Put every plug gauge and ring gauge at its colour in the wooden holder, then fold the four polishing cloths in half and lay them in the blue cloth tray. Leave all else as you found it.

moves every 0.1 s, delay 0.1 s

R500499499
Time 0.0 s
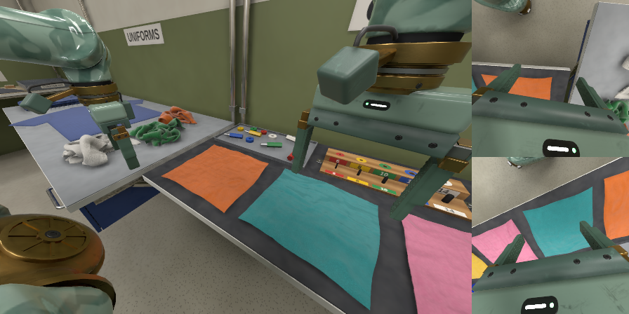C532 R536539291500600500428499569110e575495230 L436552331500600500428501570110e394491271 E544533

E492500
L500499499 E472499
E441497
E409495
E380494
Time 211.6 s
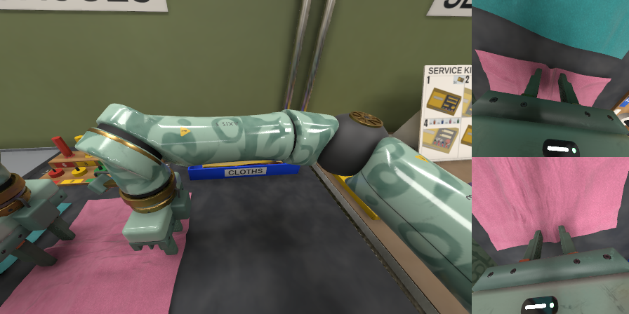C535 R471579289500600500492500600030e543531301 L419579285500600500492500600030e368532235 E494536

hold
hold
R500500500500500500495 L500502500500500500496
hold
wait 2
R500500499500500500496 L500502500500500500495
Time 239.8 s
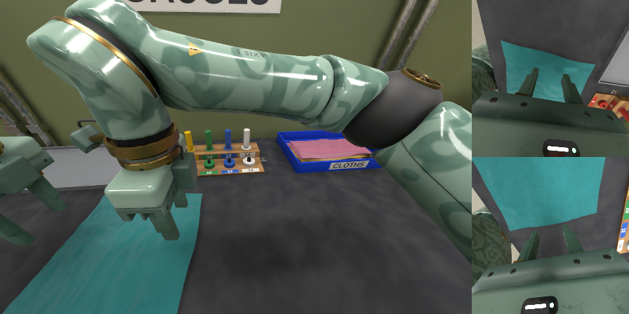C535 R477560288500600500497500600046e547518299 L425561287500600500497500600046e372521239 E494536

R499518500500502500500 L499518502
R499523499500502500500 L499523502500502500500
R499526499 L499526503500502500500
R499524499500501500500 L499525502
R500519499500501500500 L499520501501501500500
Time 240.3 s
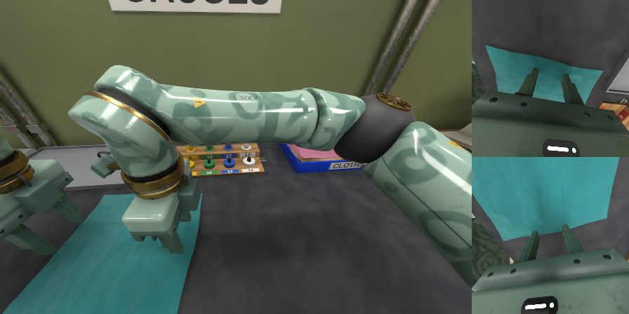C535 R476572288500600500500500600046e547525301 L424573288500600500500500600046e370527240 E494536

R500513499 L500513500
R500509500 L500508500
R500506499 L500505500
R500504499 L500504499
R500502499 L501503499
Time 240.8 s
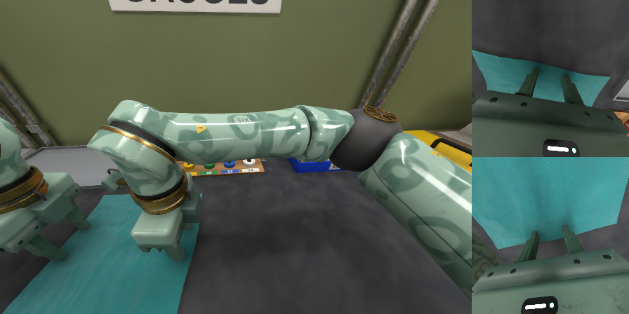C535 R476578288500600500501500600046e547529301 L424579289500600501501499600046e370530240 E494536

R501502499 L501502499
hold
R500500500
hold
hold
R500499500500500500494 L500501500500500500494
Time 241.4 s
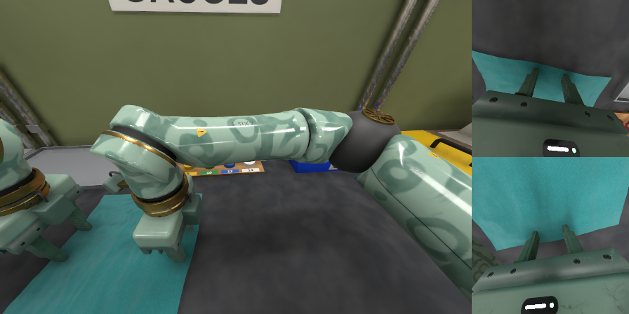C535 R476579288500600500501500600046e547530302 L424579288500600501501499600046e370531240 E494536

hold
hold
R500500499
L500501500500500500497
hold
R500500500500500500497
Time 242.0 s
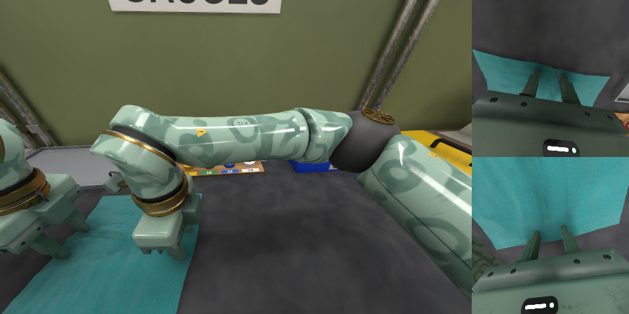C535 R476579288500600500501500600040e547530302 L424579289500600500501500600038e370531240 E494536

hold
hold
hold
R501499500500500500496 L500501499500500500495
hold
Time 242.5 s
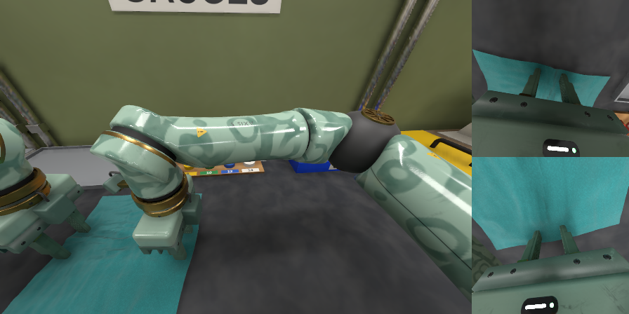C535 R476579288500600500501500600033e547530302 L424579289500600500501500600038e370531240 E494536

hold
hold
R500500499500500500496 L501501500500500500496
hold
hold
hold
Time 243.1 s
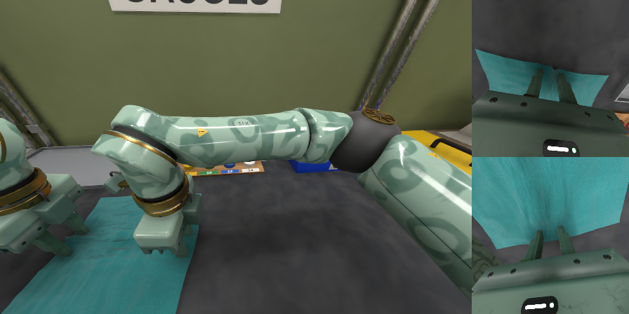C535 R476579288500600500501500600029e547530302 L424579289499600500501500600030e370531240 E494536

R500500500500500500496 L500501499500500500495
hold
hold
hold
R500499500500500500496 L500501500500500499496
hold
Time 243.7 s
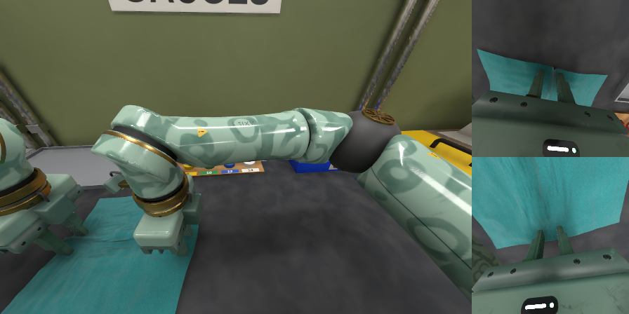C535 R476579288500600500501500600022e547530302 L424579289499600500501500600021e370531240 E494536

hold
hold
R500500499500500500496 L500501499500500500496
hold
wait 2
R500500500500500500495 L500501500500500500495
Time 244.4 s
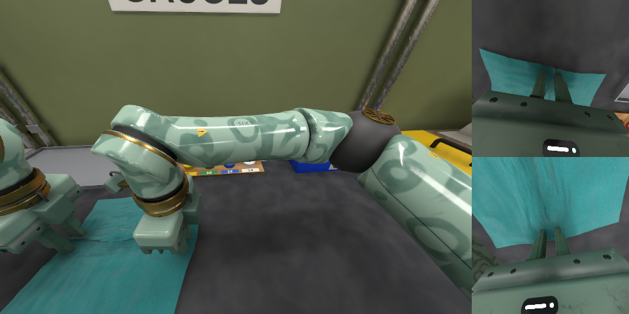C535 R476579288500600500501500600017e547530302 L424579289500600500501500600018e370531240 E494536

hold
hold
R500499500500500500497 L500501499500500500497
L500501499500500500497
hold
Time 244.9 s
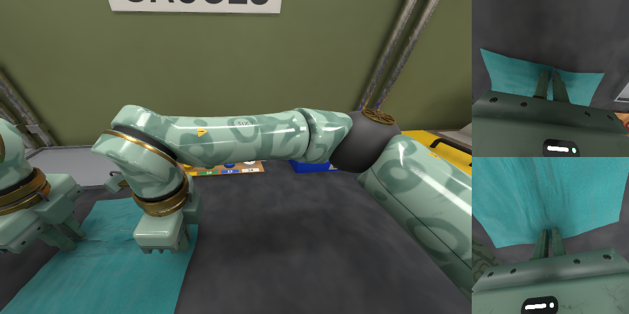C535 R476579288500600500501500600009e547530302 L424579289500600500501500600011e370531240 E494536

R500500499501500500497 L500501499500500500496
L500501499500500500496
R500500499500500500505
hold
R500499500500500500495
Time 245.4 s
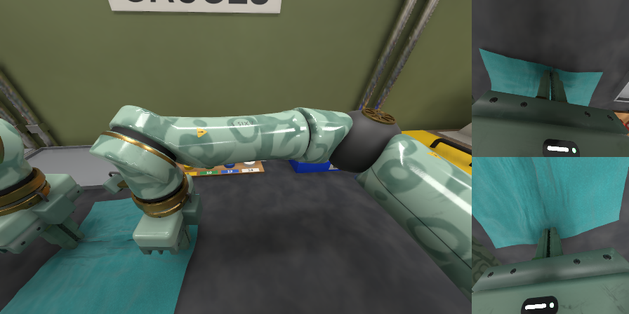C535 R476579288500600500501500600004e547530302 L424579289500600501501499600005e370531240 E494536

hold
hold
hold
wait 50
R500498499500500500520
R500496500500500500540
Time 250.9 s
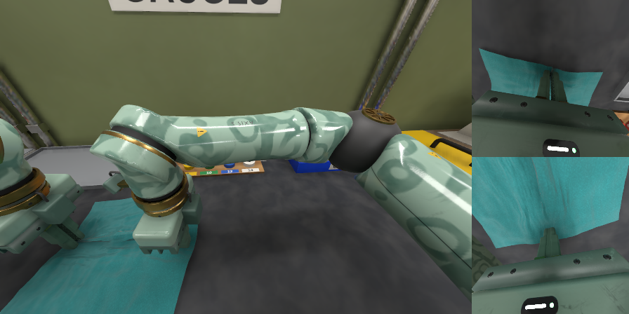C535 R476578288500600500501500600000e547530302 L424579289500600501501499600005e370531240 E494536

R499496501500500500534
R498497502
R497498502
R497499503
R499501502
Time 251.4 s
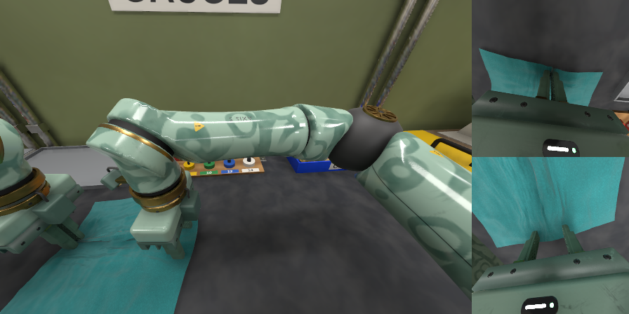C535 R475577289500600500501500600046e546529301 L424579289500600501501499600005e370531240 E494536

R500503500
R500503499
R500503499
R500503499
R500502500
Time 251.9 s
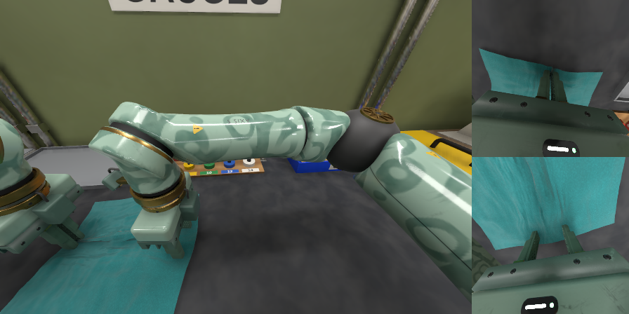C535 R475578289500600500501500600046e546530301 L424579289500600501501499600005e370531240 E494536

hold
hold
R500501500500500500494
R500502500
hold
hold
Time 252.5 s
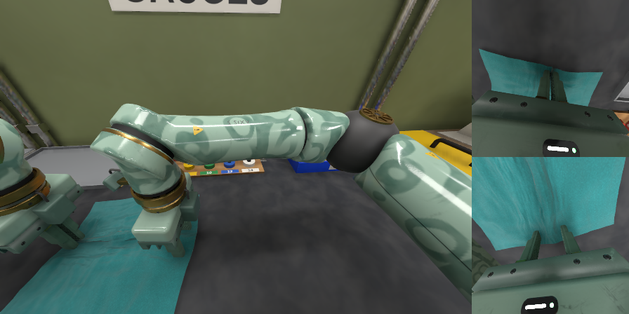C535 R475579289500600500501500600041e546530301 L424579289500600501501499600005e370531240 E494536

R500502500500500500497
hold
hold
hold
R500502500500500500494
hold
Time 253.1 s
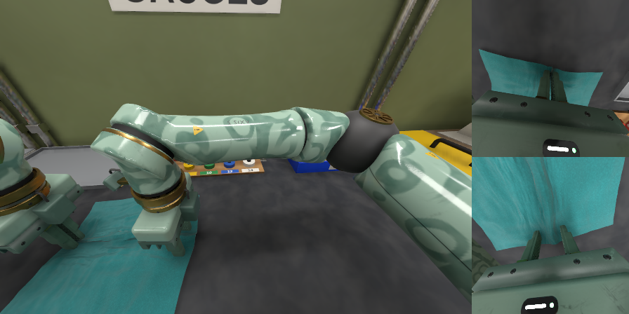C535 R475579289500600500501500600033e546530301 L424579289500600501501499600005e370531240 E494536

hold
hold
R500502499500500500497
hold
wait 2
R500502500500500500495
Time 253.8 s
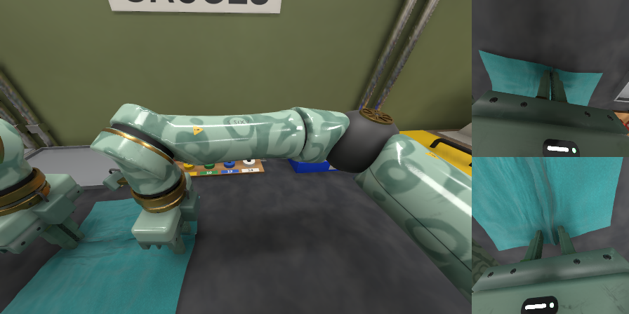C535 R475579289500600500501500600030e546530301 L424579289500600501501499600005e370531240 E494536

hold
hold
hold
R500502500500500500495
hold
hold
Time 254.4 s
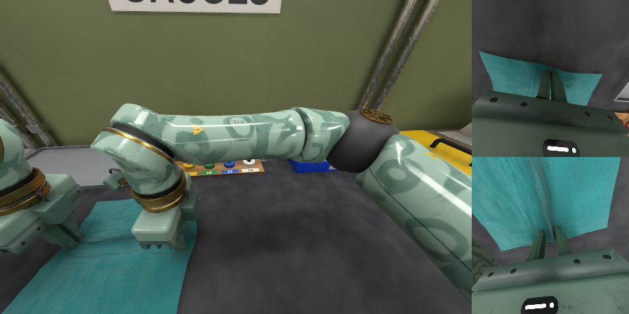C535 R475579289500600500501500600021e546530301 L424579289500600501501499600005e370531240 E494536

hold
R500502499500500500496
hold
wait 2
R500502500500500500495
hold
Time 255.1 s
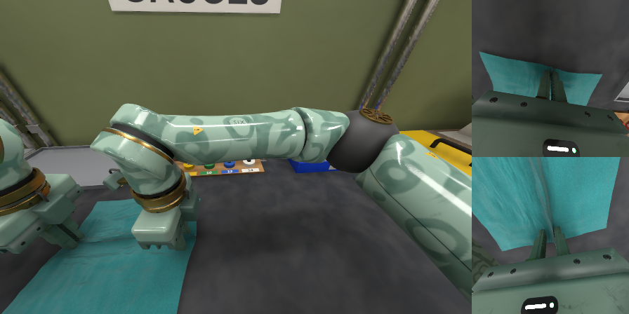C535 R475579289500600500501500600013e546530301 L424579289500600501501499600005e370531240 E494536

hold
hold
R501502500500500500496
hold
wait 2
R500502499500500500497
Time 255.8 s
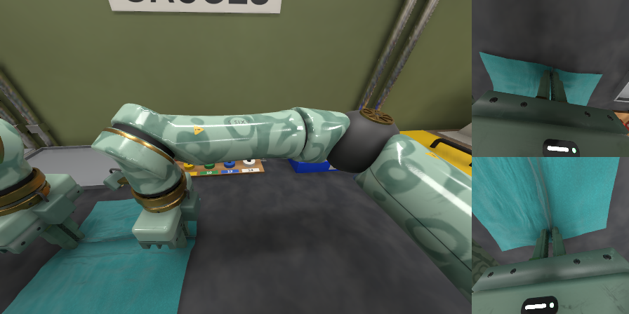C535 R475579289500600500501500600010e546530302 L424579289500600501501499600005e370531240 E494536

hold
R500502499500500500503
hold
R501502499500500500495
hold
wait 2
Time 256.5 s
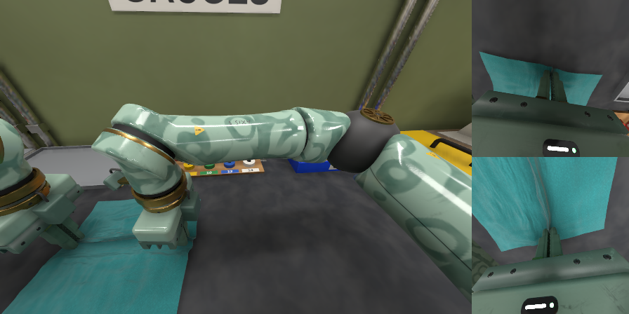C535 R475579289500600500501500600002e546530301 L424579289500600501501499600005e370531240 E494536

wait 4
R500499499 L500499499
R500496499 L500496499
R500492499 L501491499500500500495
R501487499 L501487499
R500484499e498492498 L500485499
R500482500e499492498 L500483500
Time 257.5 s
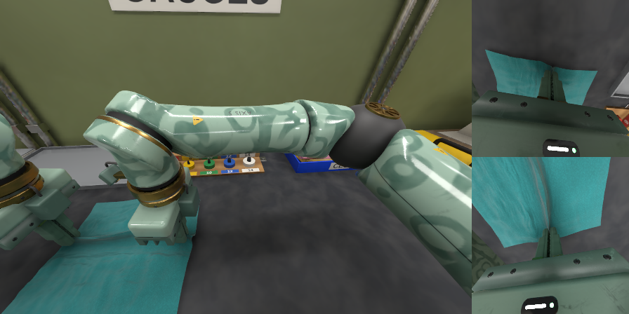C535 R475575289500600500501500600002e546528301 L424575288500600501501499600002e370529240 E494536

R500481500 L500481500
R501481499 L501481499
R500481499 L501481499
R500481500 L501481500
R501480501501500500500 L501481500501500500500
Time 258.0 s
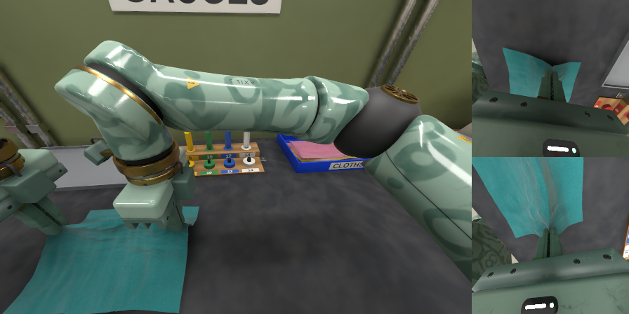C535 R475565289500600500501500600002e546522300 L424566289500600501501499600002e371525240 E494536

R502480500503500500500 L501480501502500500500
R503479501504500500500 L503479501504500500500
R504478502504500500500 L504478502505500500500
R505477504505500500500 L506478503505500500500
R507478505506500499500 L508478505505500500500
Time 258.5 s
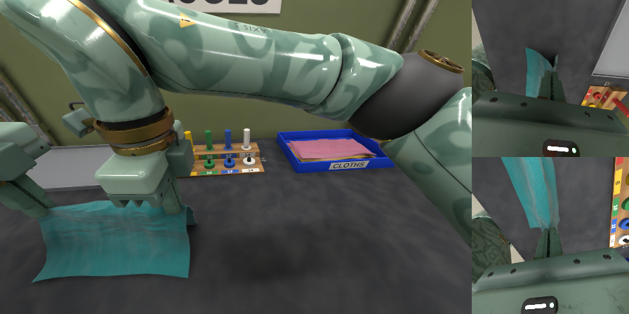C535 R477552291500600507501493600002e548511296 L426553290500600507501493600002e373519240 E494536

R511478507506500499500 L510478507506500500500
R513479509507500500500 L513479509507500500500
R513482509506500500500 L513481509507500500500
R511485508505500500500 L511485508506500500500
R508488506504500500500 L508489506504500500500
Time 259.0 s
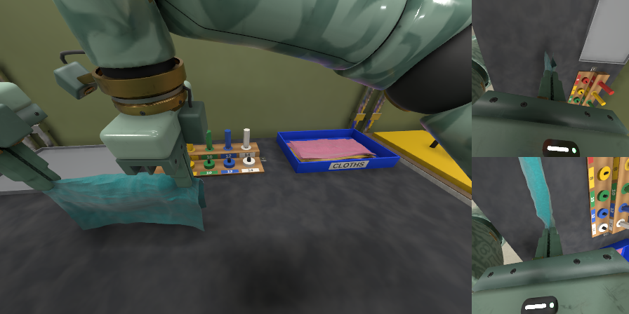C535 R482543295500599517501483599002e552504293 L431544294500598518501482598002e376514243 E494536

R506491504503500500500 L506492504503500500500
R504496501502500500500 L503495501
hold
hold
L500500500
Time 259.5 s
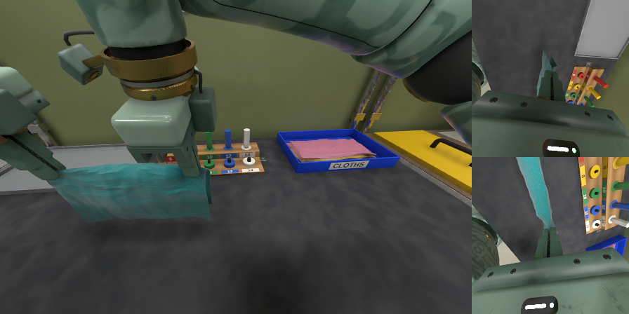C535 R484540296500598521501479598002e555501292 L433541295500598521501479598002e377512244 E494536

R500499500
B500496500
B500487500
B500476500
B500465500
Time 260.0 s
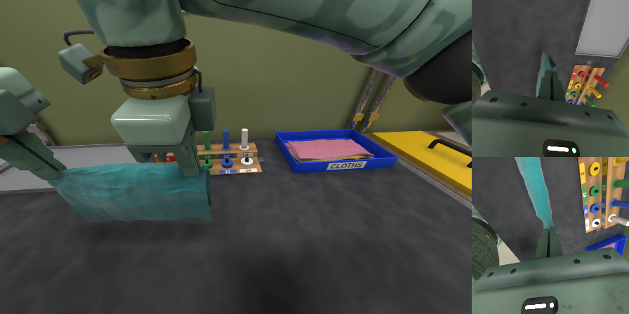C535 R484540296500598521501479598002e555501292 L433541296500598521501479598002e378512244 E494536

B500454500
B500446500
B500441500
B500436500
B500435500
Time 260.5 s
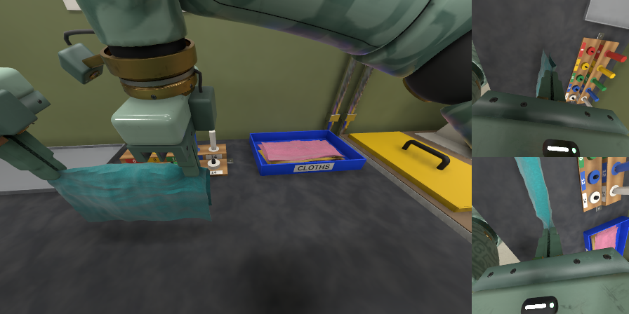C535 R484540296500598521501479598002e552501292 L433541296500598521501479598002e374512244 E494536

B500434500
B500437500
B500440500
B499448500
B499456500
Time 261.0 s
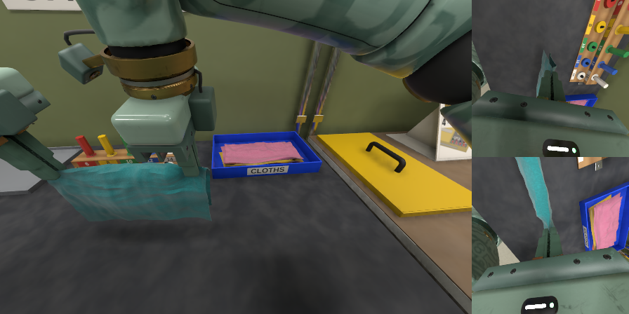C535 R484540296500598521501479598002e552501292 L433541296500598521501479598002e374512244 E494536

B500466500
B500476500
B500487500
hold
hold
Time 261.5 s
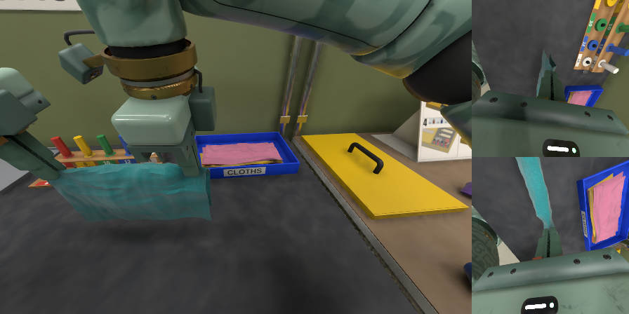C535 R484540296500598521501479598002e555501292 L433541296500598521501479598002e377512244 E494536

hold
hold
hold
hold
hold
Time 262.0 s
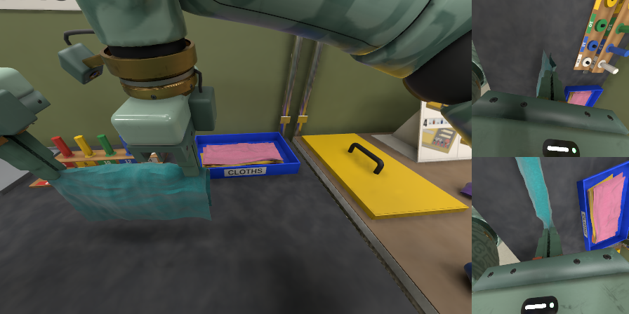C535 R484540296500598521501479598002e555501292 L433541296500598521501479598002e377512244 E494536

hold
hold
hold
hold
hold
R505499503 L505499502
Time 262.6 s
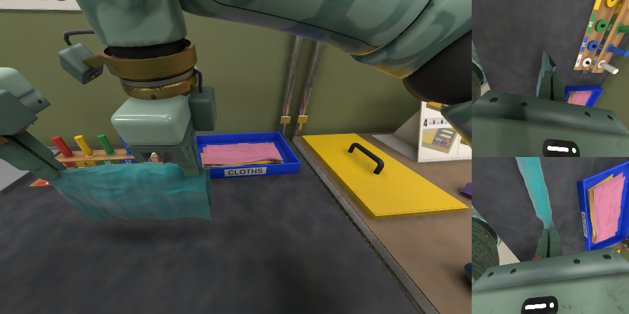C535 R484540296500598521501479598002e555501292 L433541296500598521501479598002e377512244 E494536

R510498507501499500500 L510498506501499500500
R515498512502499500500 L515497511502499500500
R519497515503499500500 L519497513503499500500
R525496520503498500500 L525497517504498500500
R530496524503498500500 L530496520504498500500
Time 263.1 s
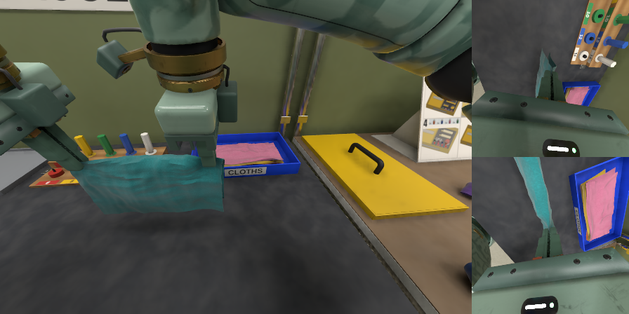C535 R493539304499597524498476597002e565501292 L442540302499597524499476597002e384508252 E494536

R532496525504498500500 L531495522504498500500
R532496525504498500500 L531495522504498500500
R531495525504498500500 L531496522505498500500
R531495525504498500500 L531496522505498500500
R531496525504498500500 L531495522504498500500
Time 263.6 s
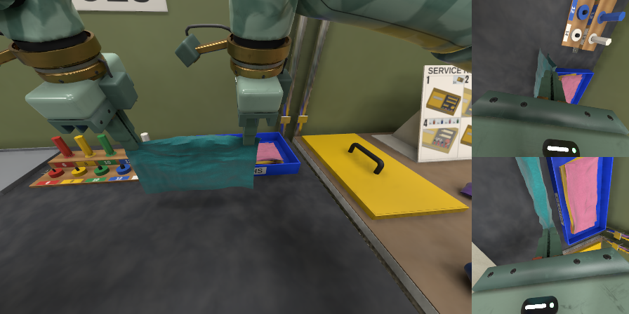C535 R508537317498595530495470595002e578502291 L457539313497595530496470595002e395504262 E494536

R530495525504498500500 L530495522504498500500
R529496526504498499500 L529496524505498500500
R526496528504498499500 L527497526505498500500
R522497531504499500500 L521497528505498500500
R517498532504499501500 L516498531504499500500
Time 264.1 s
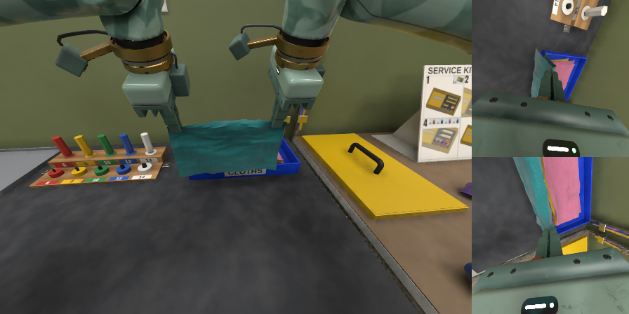C535 R524535334497593537491463592002e591504288 L474537328496593537492463592002e413502274 E494536

R511499533504500500500 L510499533504500500500
R507499534504500500500 L507499534504500500500
R505499533504500500500 L504499534505500500500
R505500533504500500500 L503500534505500500500
R504500533504500500500 L502500534504500500500
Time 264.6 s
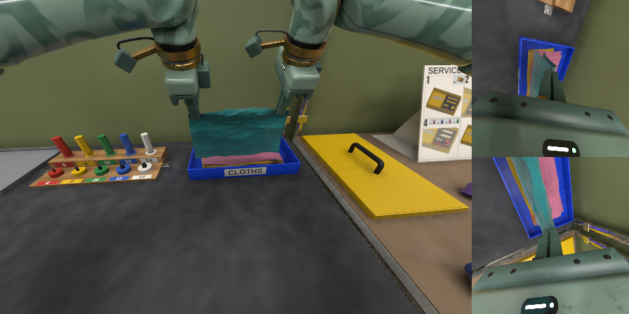C535 R528535350496591542491458590002e590506290 L478537344496591542492457590002e422506280 E494536

R503499533505500500500 L502500534504500500500
R503500533504500500500 L502500534504500501500
R503501533504500500500 L502501534504500501500
R502503529 L500503530504500500500
R501503523503500501500 L499503525
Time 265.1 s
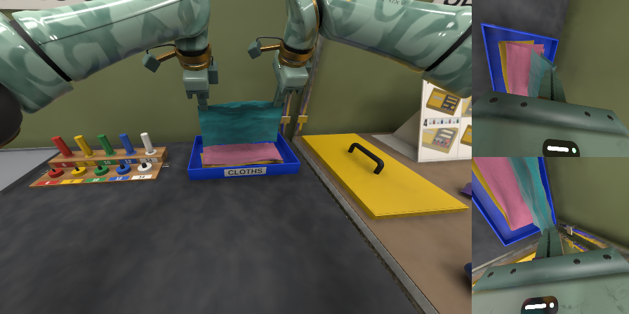C535 R530536369496588547491453588002e583509294 L480538363495588547492453588002e435511285 E494536

R499503518 L498503519
R499505516502500500500 L497504516502499501500
R498505513 L496505514
R498504510 L497504511
R499502507501500500500 L498502508501500500500
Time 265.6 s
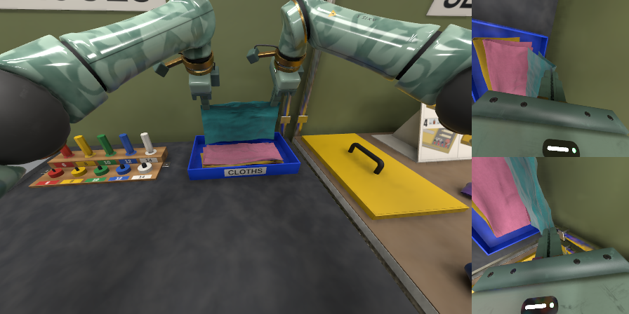C535 R530539378495587549491451587002e577512297 L480541372495587549492451587002e444515287 E494536

R500501505 L499501505
hold
L499499500501500501500
hold
hold
